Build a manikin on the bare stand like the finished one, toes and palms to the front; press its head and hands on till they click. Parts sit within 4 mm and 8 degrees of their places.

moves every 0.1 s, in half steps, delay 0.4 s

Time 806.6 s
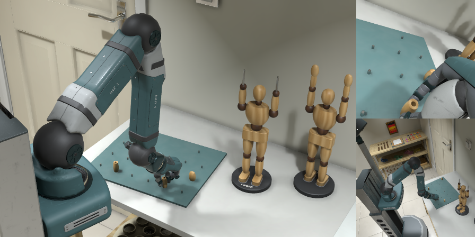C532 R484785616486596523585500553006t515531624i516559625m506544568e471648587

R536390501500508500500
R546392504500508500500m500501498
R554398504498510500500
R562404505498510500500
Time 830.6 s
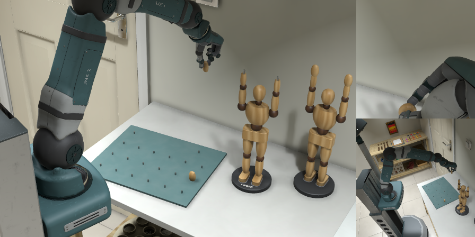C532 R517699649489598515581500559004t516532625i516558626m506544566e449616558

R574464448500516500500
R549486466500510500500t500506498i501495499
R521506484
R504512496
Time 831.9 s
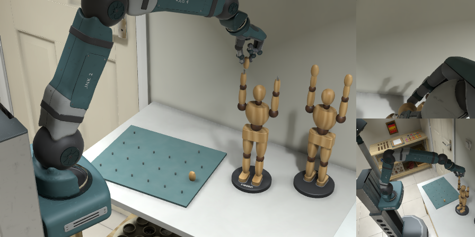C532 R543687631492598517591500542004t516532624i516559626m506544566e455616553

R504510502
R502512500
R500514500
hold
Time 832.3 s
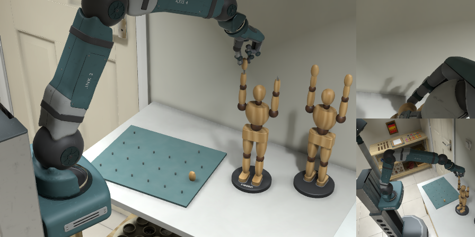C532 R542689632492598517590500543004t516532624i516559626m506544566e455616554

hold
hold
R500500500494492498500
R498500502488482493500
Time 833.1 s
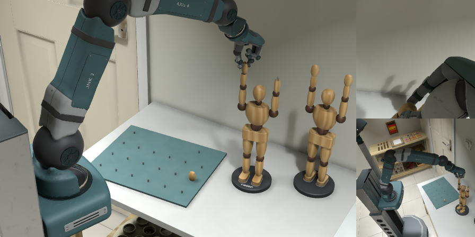C532 R542692632492599515590500544004t516532624i516559626m506544566e456617554

R496500504485470485500
R496500502485470485500
R496500502485470485500
R496500502485470483500
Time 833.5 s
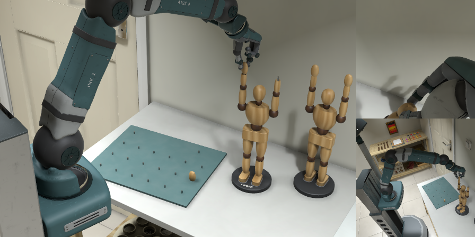C532 R542692632498600502579500561004t516532624i516559626m506544566e456617556

R496500502487470483500
R496500502487470481500
R496502502489472481500
R496502502490472479500
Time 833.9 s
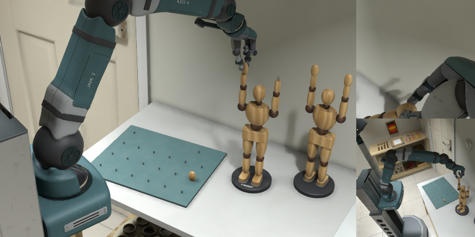C532 R541692633509599492564500577004t516533624i516559626m506544566e456617556

R494502500492474479500
R494502500492476479500
R496502500493480481500
R498502500495484484500
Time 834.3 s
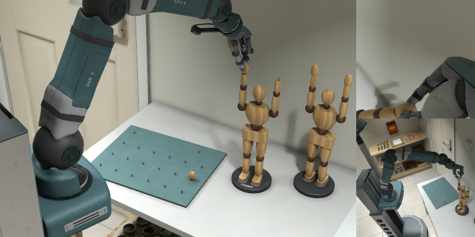C532 R541692633525596487546500589004t516533624i516558626m506544566e454617556

R498500500497490490500
hold
hold
hold
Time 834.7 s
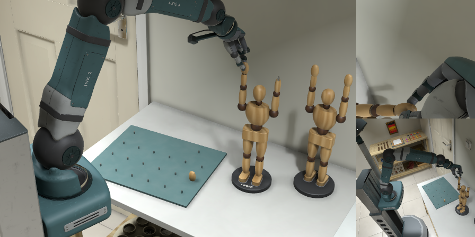C532 R541692633541590487530500595004t516533624i516558626m506544566e452615554

R500500500502504504500
R502500498502508506500
R502500498501508508500
R502498498501508508500
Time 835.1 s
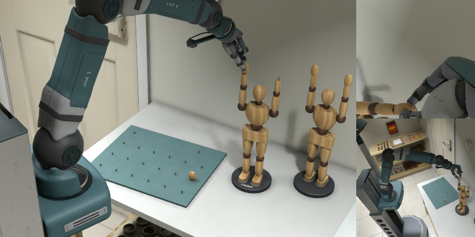C532 R541692633546588488526500597004t516533624i516558626m506544566e451615554

hold
hold
hold
R500504500t499502499i500497499
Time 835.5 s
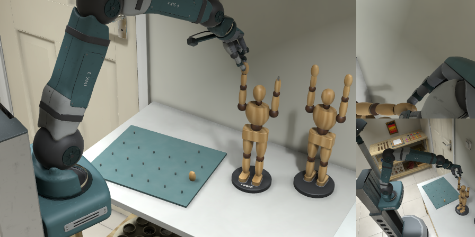C532 R541692633542590487530500596004t516533624i516558626m506544566e452615554

Rt500501500i500499500
Rt500498500i500502500
R500498500502502500500t501496500i500505500
R500498498504508506500t500489500i499513499m500500502
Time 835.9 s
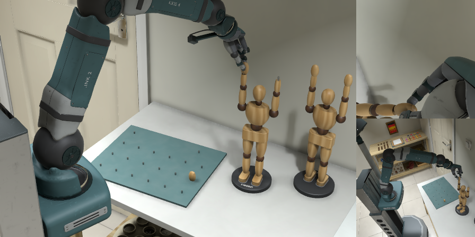C532 R541692633540591486532500595004t516533624i516558626m506544566e452615554

R500500496503512512500t499478500i499523499m500500505
R500504494505516512500t499484500m500500505
R501506492505516512500i500511500m500500505
R499506490505514510500
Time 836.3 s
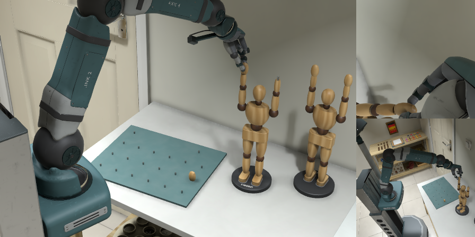C532 R541692633539591487532500595009t516529624i516562626m506544566e452615554

R497508490503512508500m500500502
R497508490504510506500
R499506492502508504500m500500501
hold
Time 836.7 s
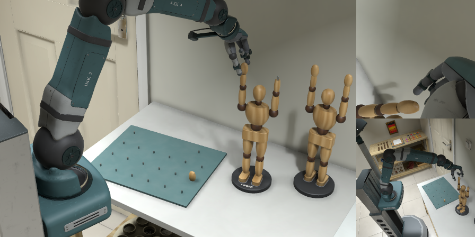C532 R540693631529595486542500591036t515512624i515583625m506543572e453616555

R500502498500502502500
hold
R500500500500500500500
R500500500
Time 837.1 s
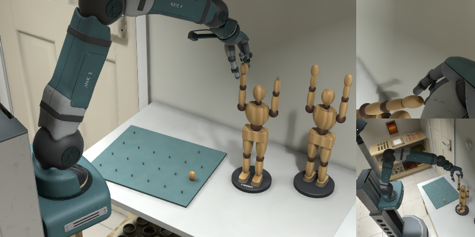C532 R540695630524596487548500588037t515511624i515583626m506543574e453616554

R498506498
R496512498
R496514500
R496514502
R498518502
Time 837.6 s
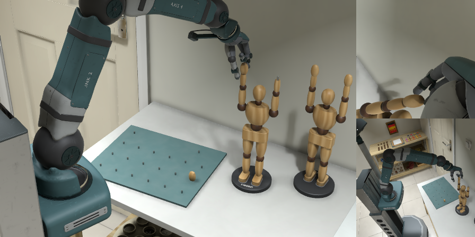C532 R539695629524596487548500588037t515511624i515583626m506543574e453616554

R500526500
R502526500
Rm499500503
Rm499501504
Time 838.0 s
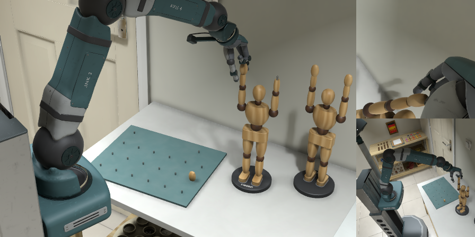C532 R539697630524596487548499588037t515511624i515583626m506543573e453616554

hold
R502522498m500501505
R502526498
R502532498m500501506
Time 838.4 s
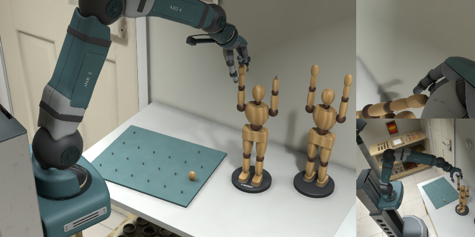C532 R539698630525596488548498588037t515511624i515583626m506543571e453616555

R502538498
R504542498m500502507
R504542496
Rm500501509
Rm500501510
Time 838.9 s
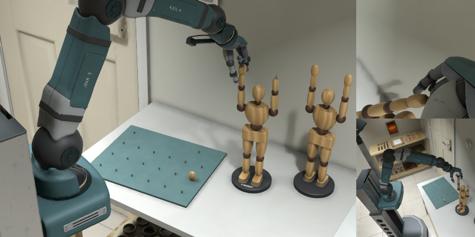C532 R539698630526596489548497588037t515511624i515583626m506543571e453616555

hold
Rm499502510
R504532496t500502500i500498500m499501505
R504512496t500507500i500494500m499500502
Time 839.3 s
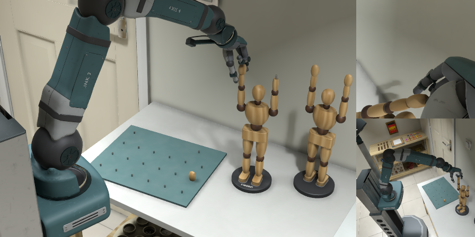C532 R539698630526596489548497588037t515511624i515583626m507543570e453616555

R504496496t501512499i501489499m500500498
R504484496496500504500t501514498i501487498m500500497
R502466498t500496500i500503500m500500503
R502448500
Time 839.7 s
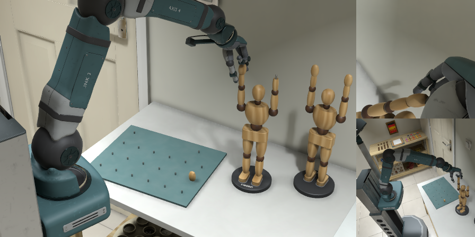C532 R539698630526596489548497588036t515512624i515582626m506544572e453616555

R504448506t499491501i499508501
R509460513
R509478513500498500500
R505492508
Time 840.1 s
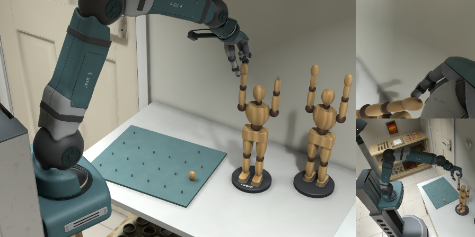C532 R539693630524596487548500588024t516520624i516575625m506543572e453616554

hold
hold
hold
R500510498498496498500t500513500i500488500
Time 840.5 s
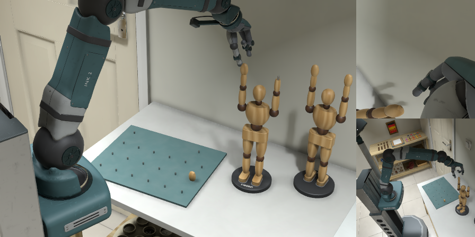C532 R541686632524596487547500588033t515514624i515580626m506544575e453616554

R500518496496494494500
R500532496498494496500t500502500i500497500
R500538498t500505499i500495499m500500499
R500530500t500503500m500500499
Rt500504499i500494499
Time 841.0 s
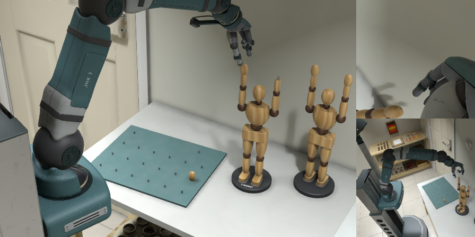C532 R541686632525596487547500589029t515516624i515577626m506544575e453616554

Rt501507498i501491498m500500497
Rt500501500i500500501m500500501
R500500500500500500500t500501500i500499500m500500501
Rt499500501i499499501m500500502
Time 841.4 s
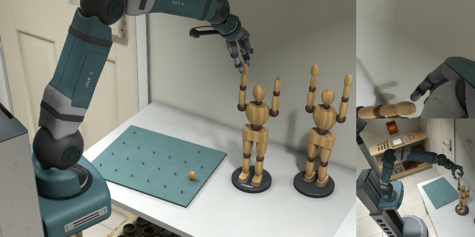C532 R541693632527595486544500590016t515525624i515568625m506544574e454616555

Rt500502501i500496500
Rt500503501
Rt500504500i501495500
Rt500505500
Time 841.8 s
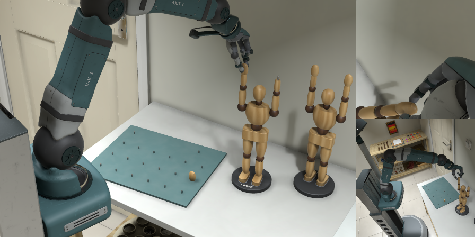C532 R541693632527595486544500590011t515528623i516565625m506543573e454616555

Rt500505500
Rt500503499i500497499
Rt500504498i500495498m500500497
hold
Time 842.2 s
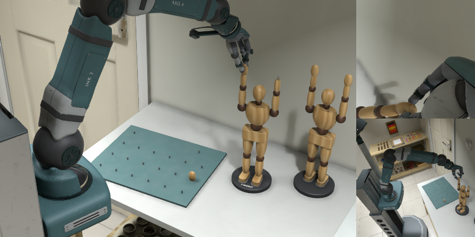C532 R541693632527595486544500590006t515531624i516561625m506543574e454616555

Rt501507499i501493499m500500497
Ri501494499m500500497
hold
Rm500500497
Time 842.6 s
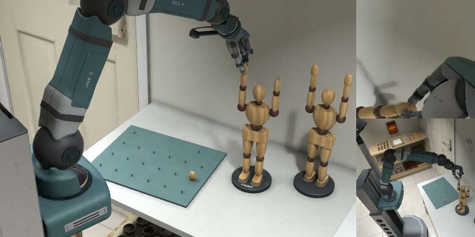C532 R541693632527595486544500590004t515532624i516559625m506543573e454616555

hold
hold
R500498500
R500494500t501506498m500500499
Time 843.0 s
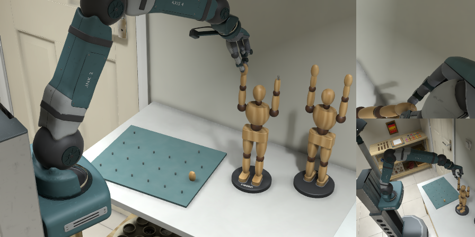C532 R541693632527595486544500590004t515533625i516559626m506544569e454616555

R500492500
hold
hold
R500502500
hold
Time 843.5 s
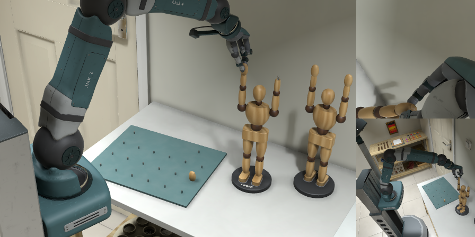C532 R541692632527595486544500590004t515533625i516559626m506544567e454616555

hold
hold
R500502500498492494500
R498502500495486490500
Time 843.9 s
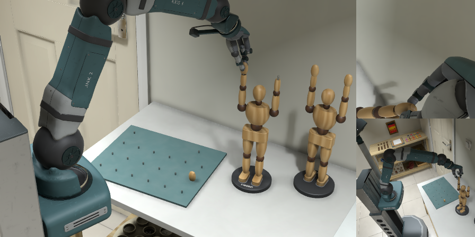C532 R541692632527595486544500590004t515533624i516559626m507544567e453616555

R496502500495484488500
R498500500495486488500
hold
hold
hold
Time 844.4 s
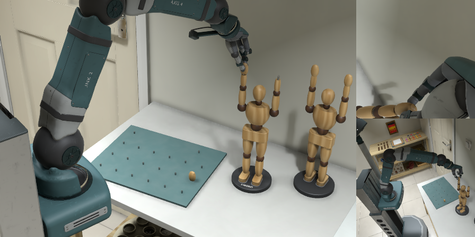C532 R541692632531594486540500592004t515533624i516559626m507544567e453616555

R500502500t500503499i500497499
R500504498t500501500i500499500
R500502498t500498500i500502500
R500498500t500496500i500504500
R500498500502504504500t500490499i499512499m500500502
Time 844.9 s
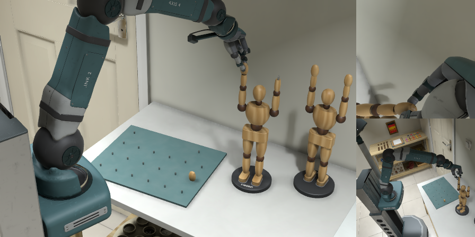C532 R541692632537592486534500594004t515533624i516559626m507544567e452615554

R500500498503510508500t500479500i499522499
R500504494505514512500t500483500m500500502
R499506492505514510500i500511500m500500505
R499508490505512508500m500500505
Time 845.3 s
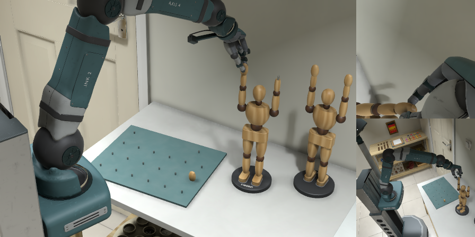C532 R541693632537592486534500594007t515531625i516561626m507544567e452615554

R497508490503510508500
R497508490502508506500
R499506492502506504500
R498504496502504502500
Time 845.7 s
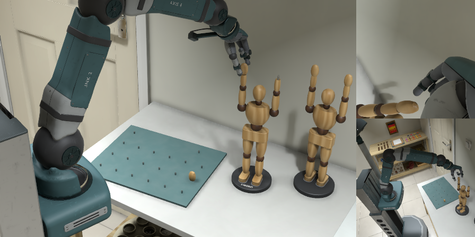C532 R540693631530595486542500591036t515512624i515582625m507544570e453616554

hold
Rm500500501
hold
hold
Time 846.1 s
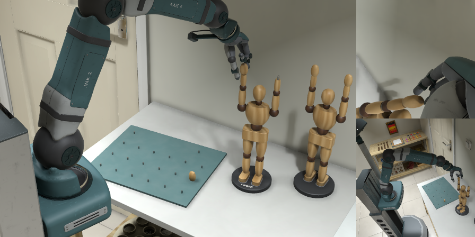C532 R539695629525596486548500588037t515511624i515583626m506544574e453615554

R500506500
R498512498
R496514500
R496514500
R498520502
R500528502
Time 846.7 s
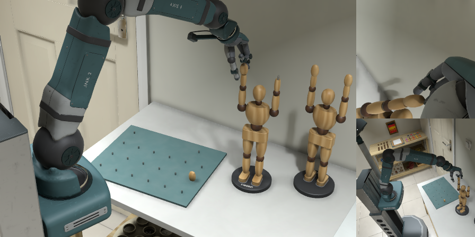C532 R539695629524596487548500588037t515511624i515583626m506544575e453615554

R502526500m499500502
hold
R502522498
Rm500501504
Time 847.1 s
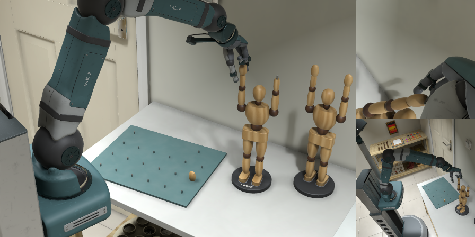C532 R538697629525596487548499588037t515511624i515583626m507543573e453615554

Rm500501505
R502526498
R502530498m500501506
R502536498
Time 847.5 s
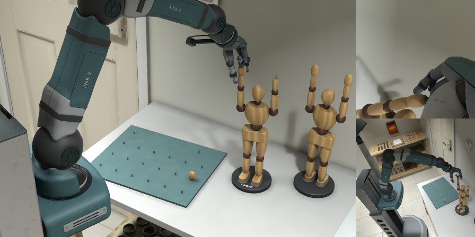C532 R539698629525596488548498588037t515511624i515583626m506543571e453616554

R504540498m500501507
R504544496
Rm500502508
hold
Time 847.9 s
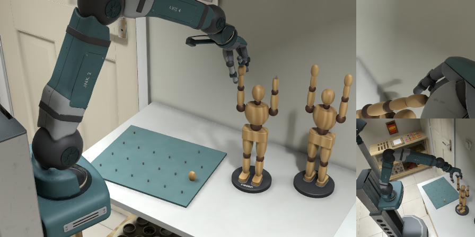C532 R539698629526596488548498588037t515511624i515583626m506543571e453616554

Rm499502509
hold
Rm499502510
R504544496
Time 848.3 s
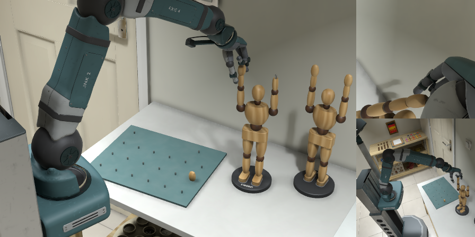C532 R539698629527596489548496588037t515511624i515583626m507543570e453616554

R504548496
R506554496m499502510
R506560496m499502511
hold
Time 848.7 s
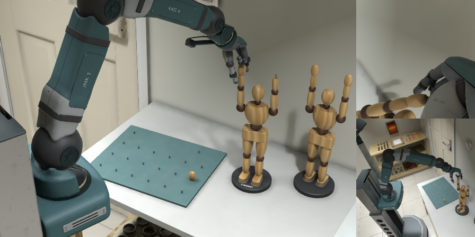C532 R539698629527596489548496588037t515511624i515583626m506544571e453616554

R504560494m500502512
hold
hold
R504536494t500503500i500497500m500501510
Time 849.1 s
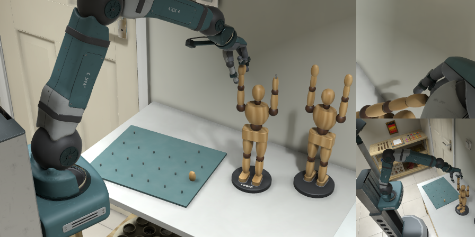C532 R539698630528596490548495588037t515511624i515583626m506544571e453616555

R506512494t500504500m500500505
R506496494t501509499i501492499m500500501
R504478496t500513499i501487499m500500497
R502458498t500499500i500501500m500500501
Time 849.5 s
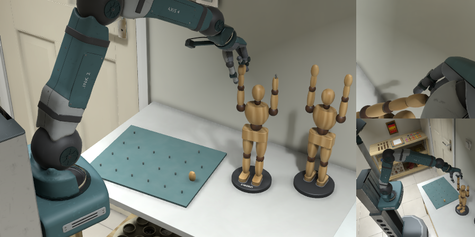C532 R539698630528596490548495588037t515511624i515583626m506544571e453616554

R504444502
R507452509
R509468515
R505486512
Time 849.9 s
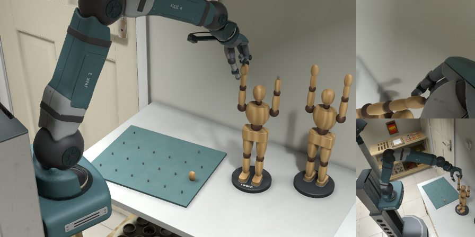C532 R539695629524596487548500588022t516521624i516572625m506543572e453616554

Rt500499500
R500500500500500500500
hold
R500502500498498498500t500506500i500494500
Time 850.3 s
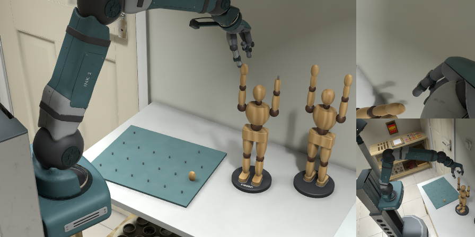C532 R540686631524596487548500588032t515515624i515579625m506543574e452615554

R500502500496492494500t500512500i500488500
R498502500495486488500t500512500i500488500
R496504500493480483500t500503500i500497500m500500499
R496510500493480483500t500501500i500497500m499500500
